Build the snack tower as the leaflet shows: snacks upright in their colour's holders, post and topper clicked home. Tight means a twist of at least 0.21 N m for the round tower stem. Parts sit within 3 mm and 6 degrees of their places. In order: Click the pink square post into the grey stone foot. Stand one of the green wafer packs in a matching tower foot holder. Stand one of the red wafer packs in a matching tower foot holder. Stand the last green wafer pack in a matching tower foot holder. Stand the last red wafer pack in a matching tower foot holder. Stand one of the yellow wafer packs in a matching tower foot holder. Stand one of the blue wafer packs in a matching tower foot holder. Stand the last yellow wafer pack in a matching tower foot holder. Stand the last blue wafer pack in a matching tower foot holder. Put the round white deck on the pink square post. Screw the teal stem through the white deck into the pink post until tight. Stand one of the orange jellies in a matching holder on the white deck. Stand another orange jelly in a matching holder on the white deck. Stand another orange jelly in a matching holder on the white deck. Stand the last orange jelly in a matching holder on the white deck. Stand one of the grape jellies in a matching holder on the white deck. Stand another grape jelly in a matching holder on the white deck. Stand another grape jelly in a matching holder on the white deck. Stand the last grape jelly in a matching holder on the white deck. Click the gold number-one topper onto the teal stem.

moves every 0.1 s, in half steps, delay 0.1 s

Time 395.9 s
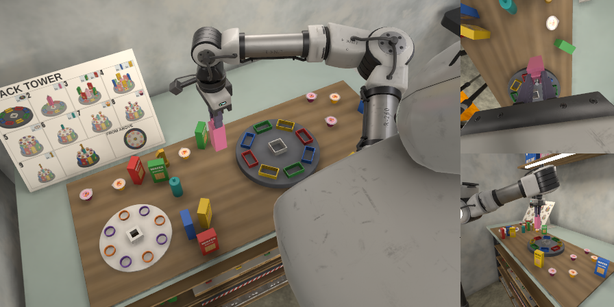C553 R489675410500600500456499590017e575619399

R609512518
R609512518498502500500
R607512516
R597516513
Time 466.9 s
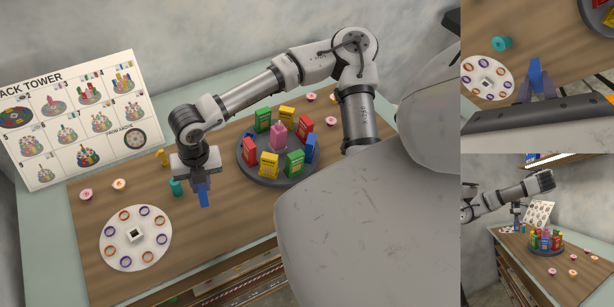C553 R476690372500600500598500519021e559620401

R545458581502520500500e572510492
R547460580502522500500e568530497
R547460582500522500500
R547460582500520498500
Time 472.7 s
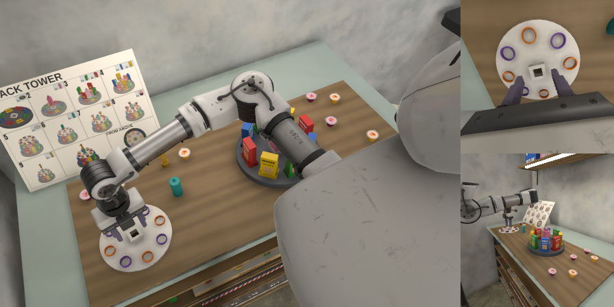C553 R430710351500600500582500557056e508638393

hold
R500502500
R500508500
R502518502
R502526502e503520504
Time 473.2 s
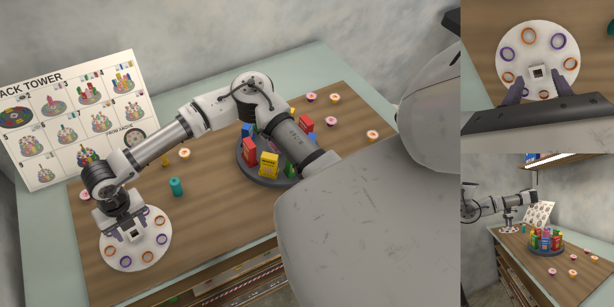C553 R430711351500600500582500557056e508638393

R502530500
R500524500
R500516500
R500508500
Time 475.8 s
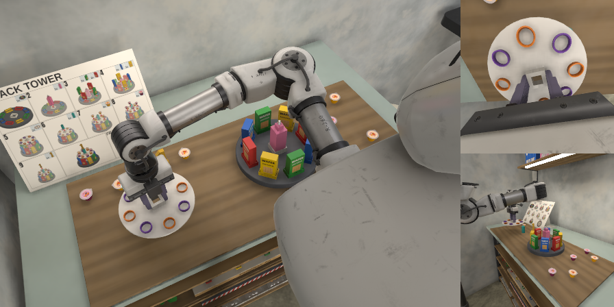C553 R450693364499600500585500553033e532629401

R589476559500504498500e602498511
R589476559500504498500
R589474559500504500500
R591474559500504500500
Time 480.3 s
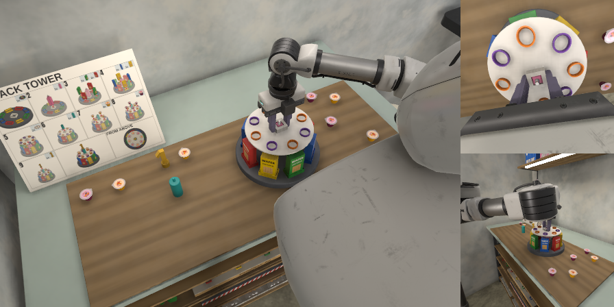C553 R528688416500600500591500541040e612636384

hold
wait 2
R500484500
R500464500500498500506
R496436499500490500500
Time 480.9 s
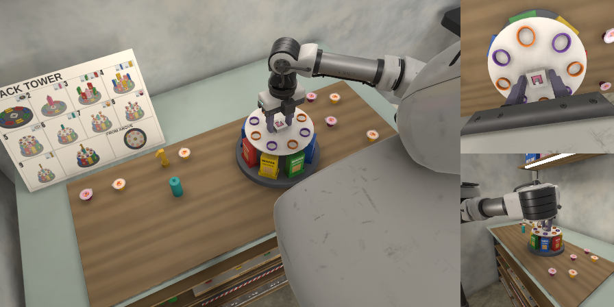C553 R528687416500600500591500541046e612636384

R487416496500478500500e483468506
R459430481500466500500
R431460469500458500500
R412500461500452498500
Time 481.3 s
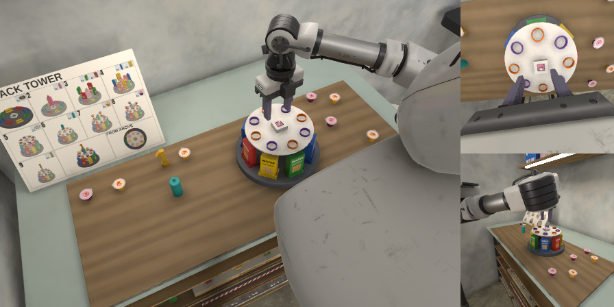C553 R524672414500600500584500555052e608630386

R406528458500450500500
R406540458500450500500
R406542458500452500500
R404542458500452500500
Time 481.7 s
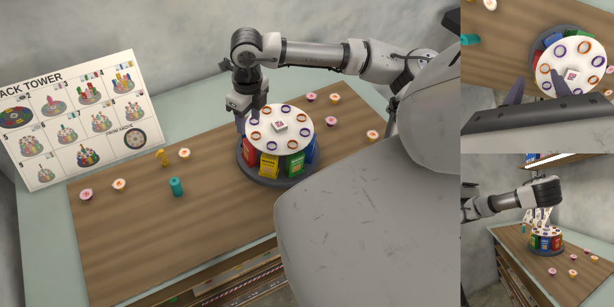C553 R504676405501600500558499582052e592630396

R406542460500450502500
R406540460498450502500
R406540458500450500500e400526523
R404540458500452502500e399528517
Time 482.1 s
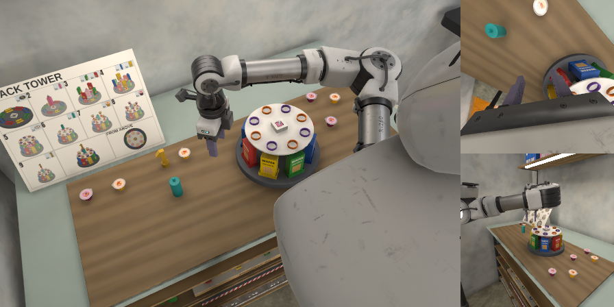C553 R483685396501600500524500597052e572634403

R406540458500452502500e405528511
R416536463500456502500e412522504
R429532469500462502500
R449522479500474502500
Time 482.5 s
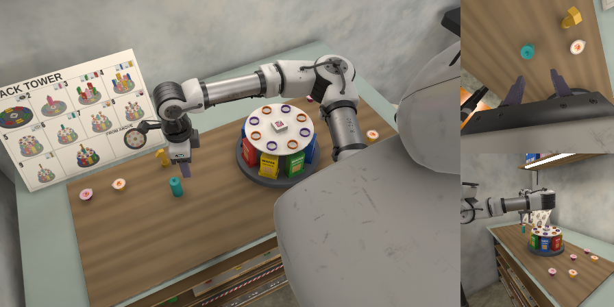C553 R463693387501600500488500599052e550640406

R468512488500486500500
R485504494
hold
R500500500500500502500
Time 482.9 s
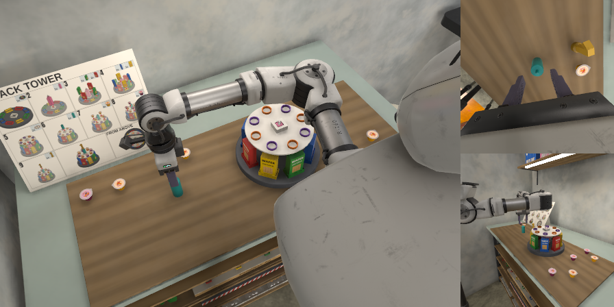C553 R455697384501600500475500597052e542641405

hold
R502504502
R502516502
R502532502
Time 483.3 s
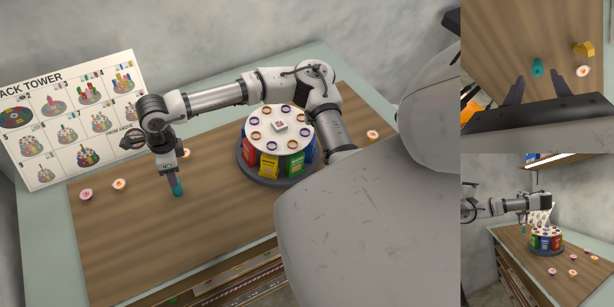C553 R455697384500600500475500597052e542642405

R500550500
R500558500
R500546500
R500528500
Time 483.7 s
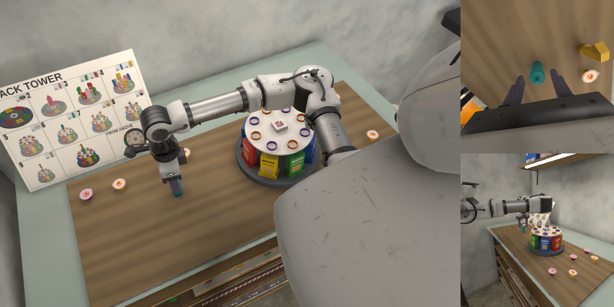C553 R455707384500600500475500597052e542646405

R500512500
R500504500
hold
R500500500500500500472
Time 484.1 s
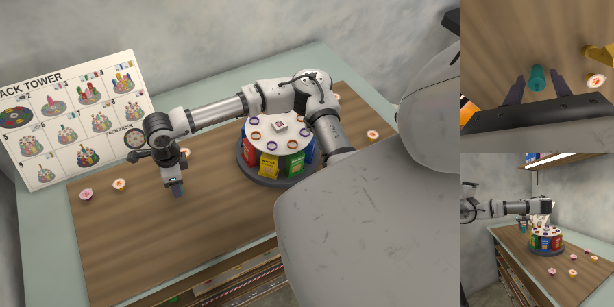C553 R455711384500600500475500597052e542648405

hold
hold
hold
hold
hold
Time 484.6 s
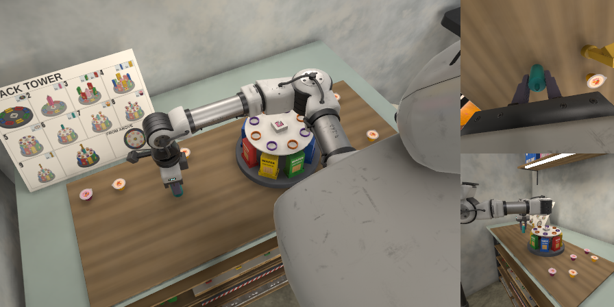C553 R455711384500600500475500597029e542648405

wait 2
R500484500500500500490
R504468501500496500500
R521450509500476500500
R543440517500454500500
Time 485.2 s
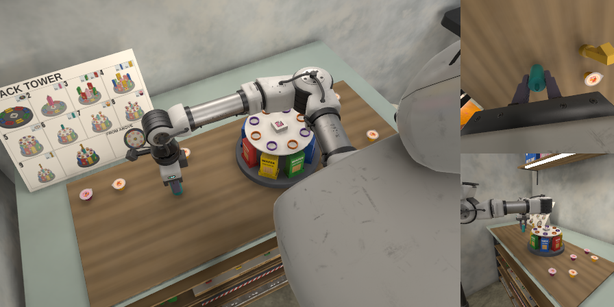C553 R455707384500600500474500596029e543646405

R560440524500442500500
R568446529500436498500
R575452532500432498500
R577456534500432498500
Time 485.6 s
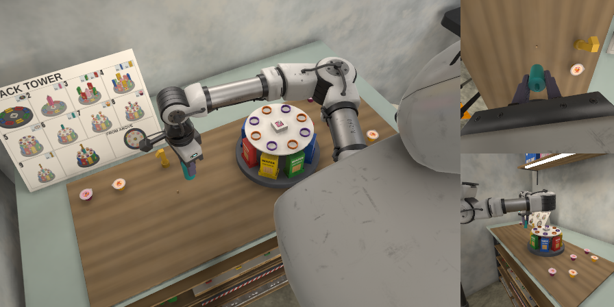C553 R467695389500600500437499578029e556640406

R579460534500432498500e575500490
R577460534500432500500
R577460534500432500500e578482479
R577458534500432498500e575462474
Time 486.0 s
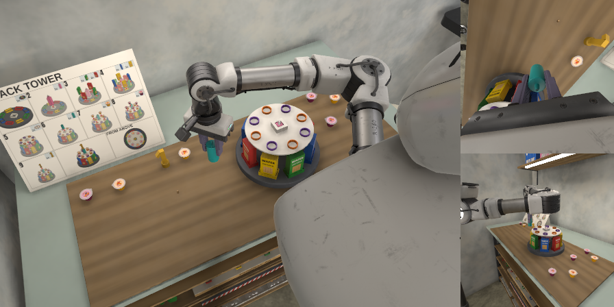C553 R484685397499600500407499537029e573640404

R577458534500432498500e574456468
R577460534500432500500e574464464
R579460534500432500500e569466460
R579462534500434498500e565468459
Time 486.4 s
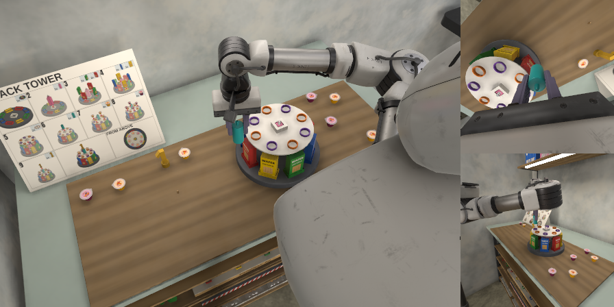C553 R502676404499600500401499486029e590632397

R579464534500434498500e561472458
R579472534500434500500e557484458
R571490533500438500500e548504467
R560510526500448498500
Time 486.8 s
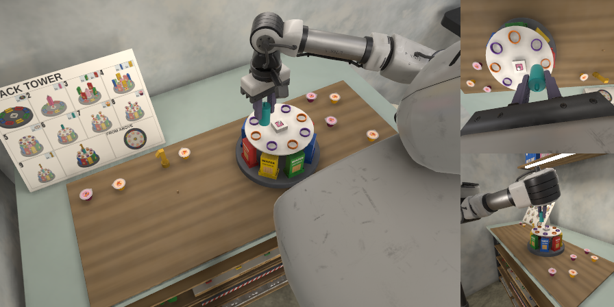C553 R519669411499600500420499440029e604627387

R536522515500464498500
R515522506500480500500
R502512502
R500504500
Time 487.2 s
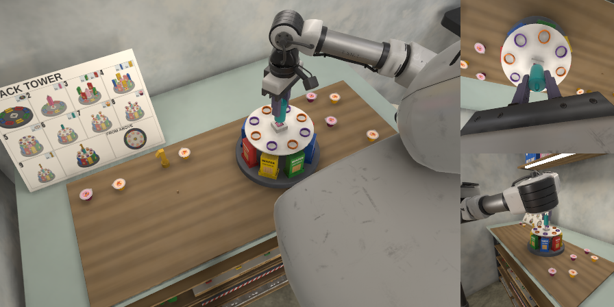C553 R528672415500600499440499420029e610631384

hold
R500500500
hold
R500504502
R499510504
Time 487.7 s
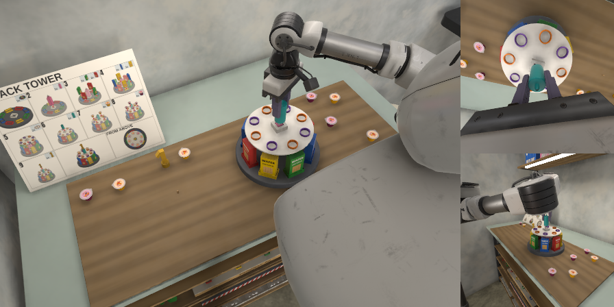C553 R528673415500600500440500420029e610632384

R499516504
R500518502
R500514500
R500508500502504500500
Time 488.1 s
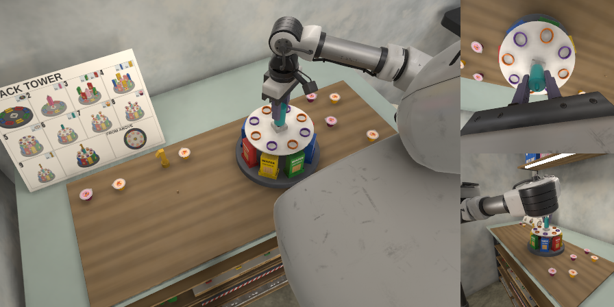C553 R528676416500600500440499420029e610633385

R500506500500522500500
R500506500500546500500
R502506500500574500500
R502506500500596500500
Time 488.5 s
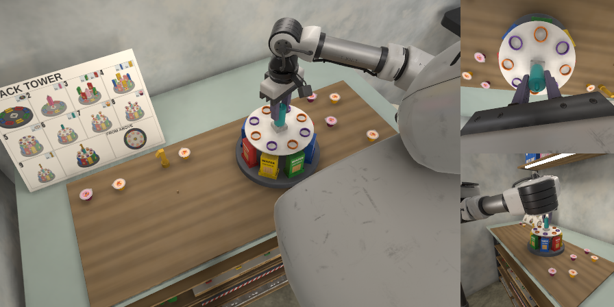C553 R528676416500600500423500436029e610632384

R500506500500606500500
R500506500500606500500
R500506500500606500500
R500506500500608500500
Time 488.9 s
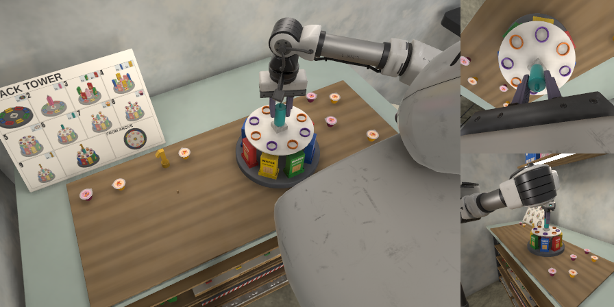C553 R528676416500600500400500508029e611627383

R500506500500608500500
R500506500500608500500
R500506500500608500500e497488496
R498506500500608500500e498494498
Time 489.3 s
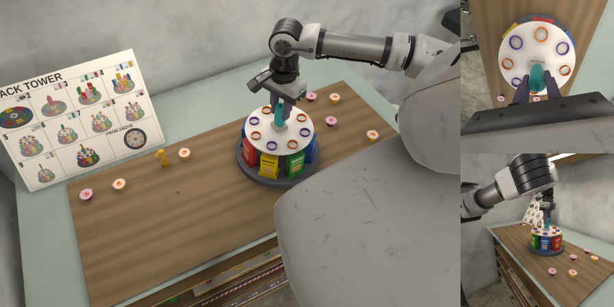C553 R528676416500600500437500578029e610619380

R498506500500608500500e498504502
R498506500500608500500e500506502
R498506500500606500500
R498506500500606500500e500502502
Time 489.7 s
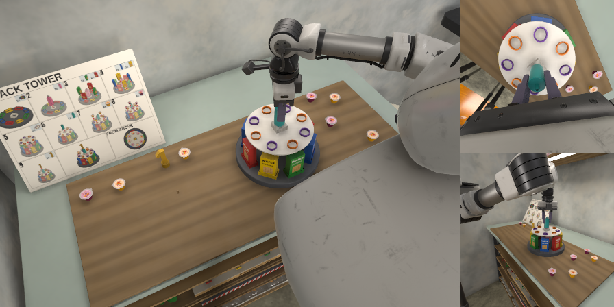C553 R528676416500600500512500599029e610619380

R498506502500608500500e501506504
R498506502500608500500e501508504
R498506502500608500500e500506502
R498506502500608500500
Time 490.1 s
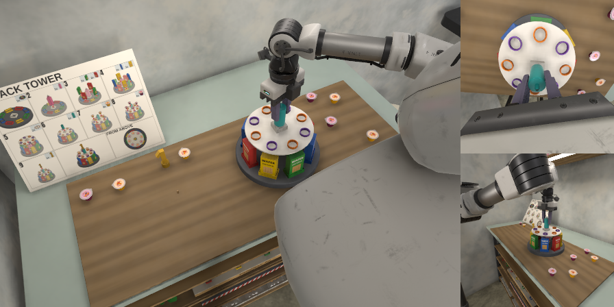C553 R528676416500600500580500561029e610619380

R498506502500608500500e500504502
R498506502500608500500
R498506502500608500500e500504502
R500506502500608500500e502508502
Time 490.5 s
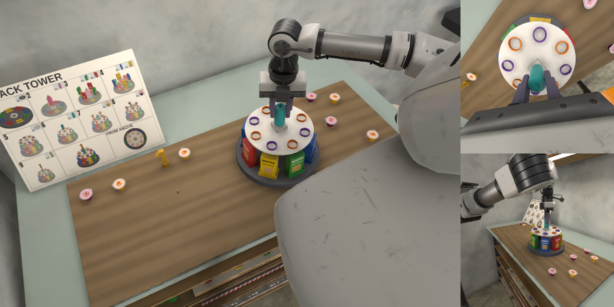C553 R528676415500600500599500485029e610618380

R501506504500608500500e502504500
R500506502500608500500e502508502
R500506502500608500500
R500506502500604500500e499480492
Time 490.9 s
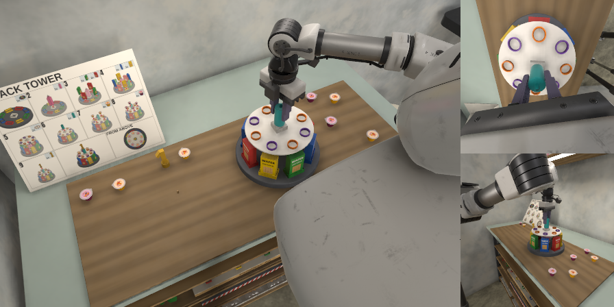C553 R528676416500600500558500418029e610619380

R500506502500586500500
R500506502500562500500
R502506502500534500500
hold
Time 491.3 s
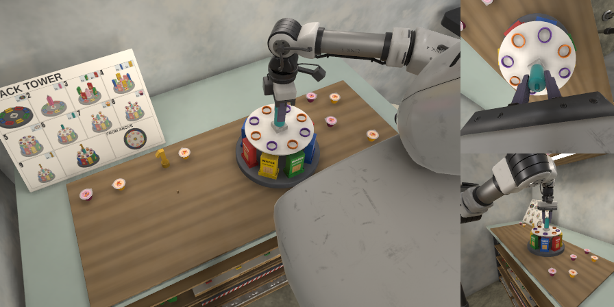C553 R528676416500600500506500400029e609614378

hold
R500506502500500500510
hold
hold
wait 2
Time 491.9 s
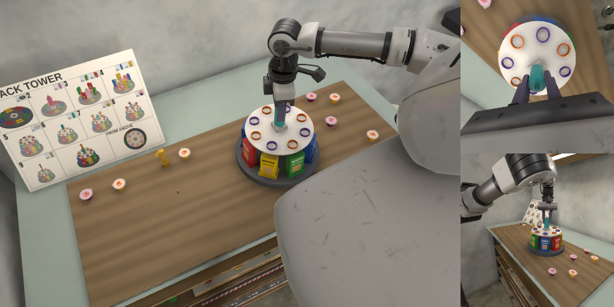C553 R528676416500600500504500400029e609614378

hold
R500498498500496500500
R500496498500478500500
R500496500500454500500
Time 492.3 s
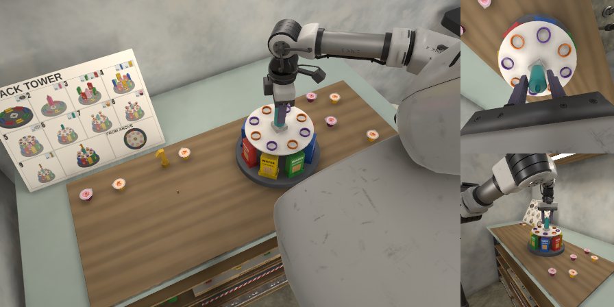C553 R528677416500600500505500400039e609614378

R500498500500426500500
R500498500500404500500
R500500500500394500500
R500500500500392500500
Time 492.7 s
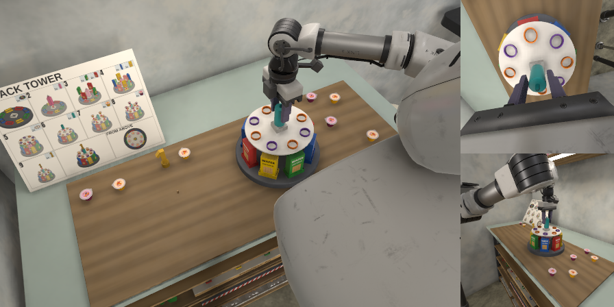C553 R528676416500600500554500416039e610619380

R500500500500392500500e504542514
R500500500500392500500
R498500500500392500500
R500500500500392500500
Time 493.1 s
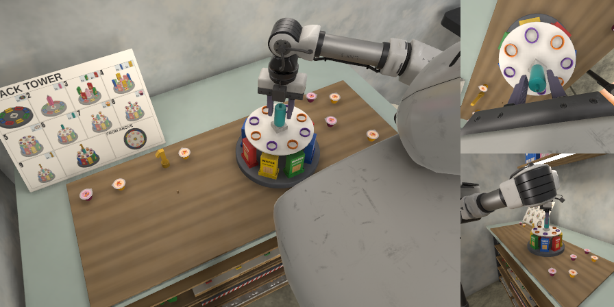C553 R528676416500600500598500482039e611627383

R500500500500392500500
R500500500500394500500e502502500
R500502500500394500500e502494498
R500500500500392500500
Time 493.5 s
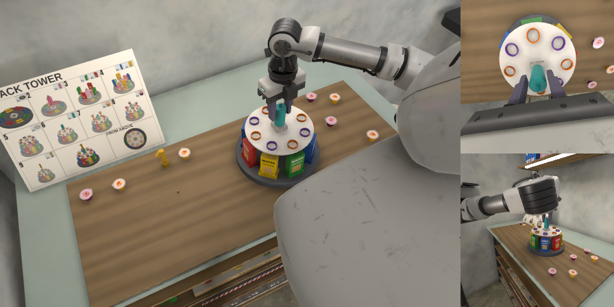C553 R528676416500600500581500559039e610631384

R500500500500392500500e502496498
R500500500500392500500e503492496
R500500500500392500500
R500500500500392500500e502504500
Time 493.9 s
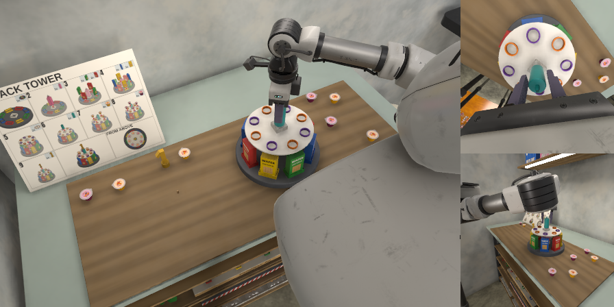C553 R528676416501600500513500599039e610631384

R500500500500394500500e503490496
R500500500500394500500
R500500500498392500500e502502500
R500500500498392500500e500492498
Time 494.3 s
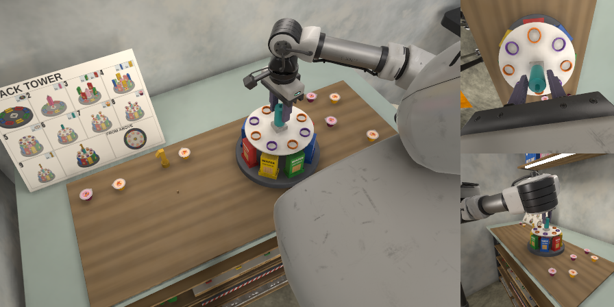C553 R528676416500600501437500578039e610632384

R500500500500392500500
R500500500500396500500e502502500
R500500500500416500500e499484496
R500500500500440500485
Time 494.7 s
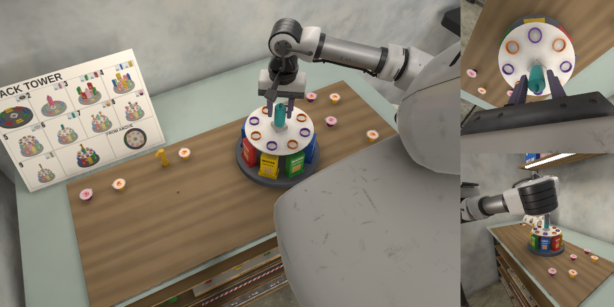C553 R528676416500600500400500508039e610632384

R500500500500466500500
hold
hold
hold
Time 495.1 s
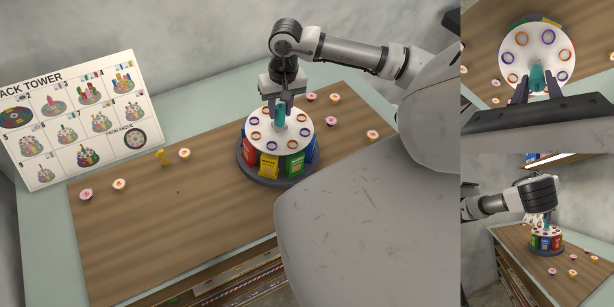C553 R528676416500600500402500479029e611631384

hold
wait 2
R498500500500524500490
R498500500500550500500
R498500500500576500500
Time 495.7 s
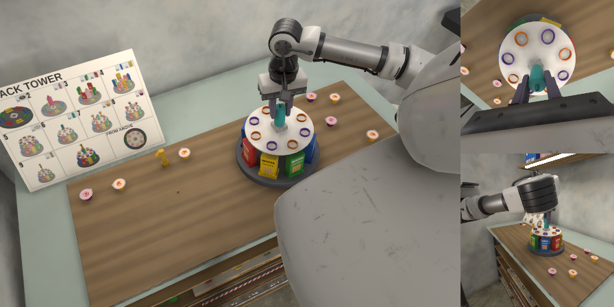C553 R528676416500600500401500486029e611631384

R498500500500598500500
R498500500500608500500
R498500500500610500500
R498500500500612500500
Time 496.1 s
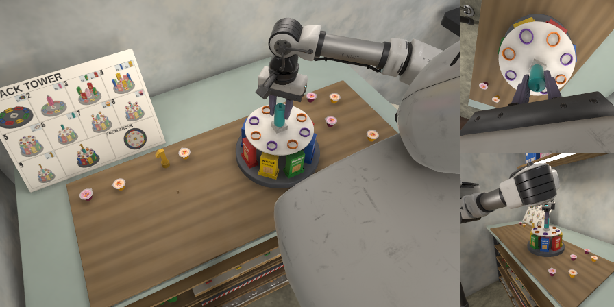C553 R528676416500600500414500551029e611625382

R498500500500612500500
R498500500500610500500e497488496
R498500500500610500500
R498500500500610500500e498496500
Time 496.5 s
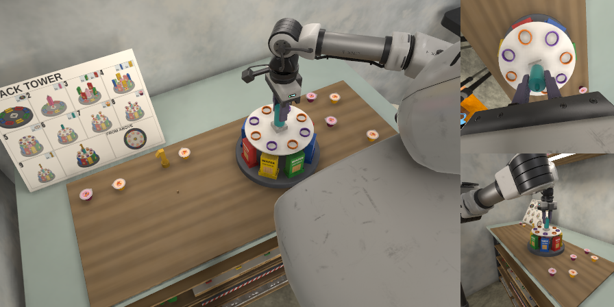C553 R528676416500600500479500598029e610619380

R498500500500610500500e498502502
R498500500500610500500e498498500
R498500500500610500500e498504502
R498500500500610500500
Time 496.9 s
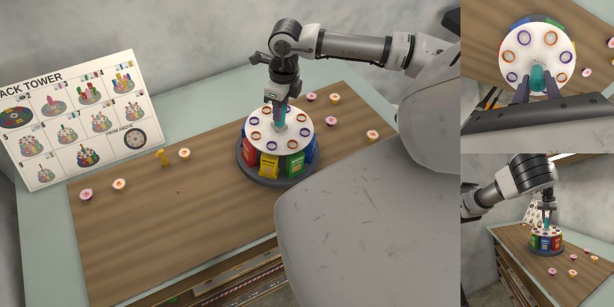C553 R528676416500600500557500582029e610618380

R498500500500612500500e500504502
R498500500500612500500e500504502
R498500500500610500500e500504502
R498500500500610500500e500502502
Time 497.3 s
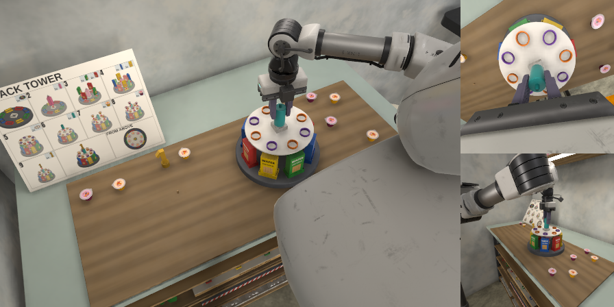C553 R528676416500600500599500513029e610619380

R498500500500610500500e500496500
R498500500500608500500e500502502
R498500500500608500500
R498500500500610502500e502504500
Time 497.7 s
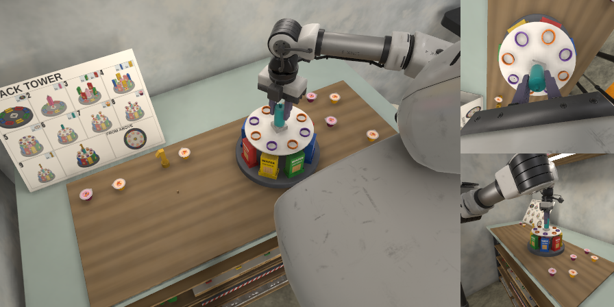C553 R528676416501600500577500436029e610619380

R498500500500606502500e502508502
R498500500500586500500
R498500500500562502500
R498500500500534502500
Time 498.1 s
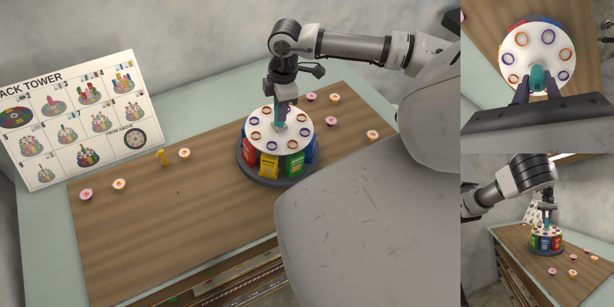C553 R528677416501600500513500401029e610617380

hold
hold
R498500500500500502510
hold
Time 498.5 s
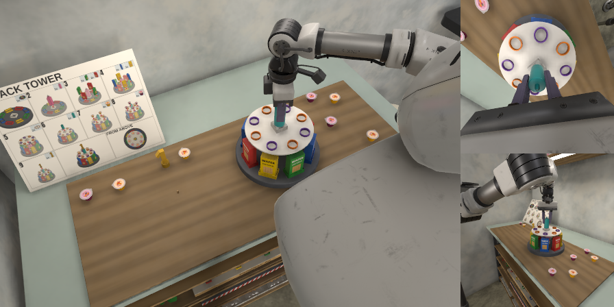C553 R528677416500600500497500400029e610616379

hold
hold
R500500500500496500500
R502500500500476500500
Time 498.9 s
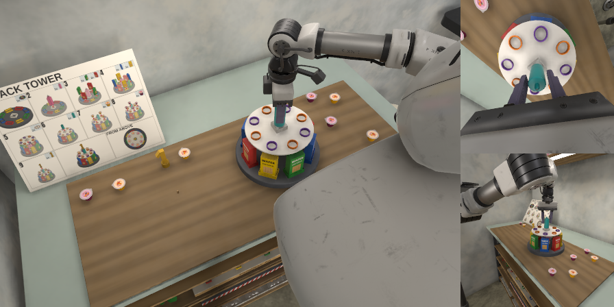C553 R527677416500600500498500400039e610616379

R500500500500452500500
R500500500500424500500
R500500500500402500500e504540514
R500500500500392500500
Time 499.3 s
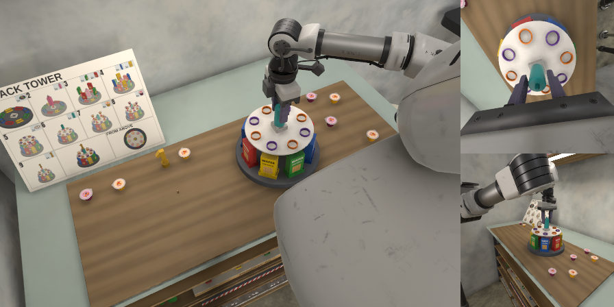C553 R528676416500600500541500409039e610619380

R500500500500390500500
R500500500500390500500
R500500500500390500500
R500500500500390500500
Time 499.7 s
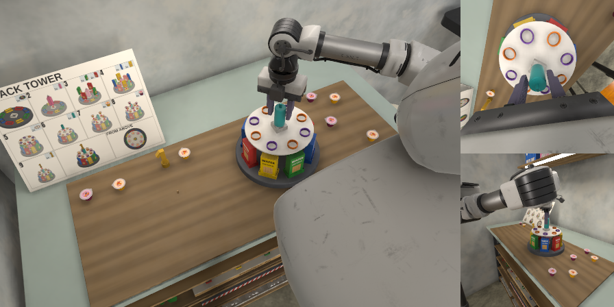C553 R528676416500600500595500468039e611627383

R500500500500392500500
R500500500500392500500e500500500
R500500500502390500500
R500500500500390500500e504504499
